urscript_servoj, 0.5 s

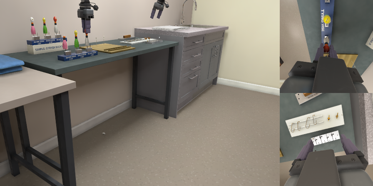R joints 35 92 -99 119 -6 -27 93, 256 -451 1043, 34 0 -94, 0 -100 0, 94. L joints 44 78 -111 112 -27 -29 -168, 180 406 970, 0 0 -100, 99 -11 0, 20. Torso joints 720. Base. Camera -908 1319 1099, 56 -75 -35, -80 -60 3
servoj([0.6087, 1.6080, -1.7304, 2.0769, -0.1113, -0.4673, 1.6187]) # right
rq_move(0) # right
servoj([0.7715, 1.3645, -1.9433, 1.9622, -0.4649, -0.5007, -2.9359]) # left
rq_move(200) # left
set_torso([0.720])
set_base([0.000, 0.000, 0.0000])

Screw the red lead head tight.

servoj([0.7736, 1.3687, -1.9421, 1.9681, -0.4689, -0.5022, -2.9349]) # left
rq_move(170) # left
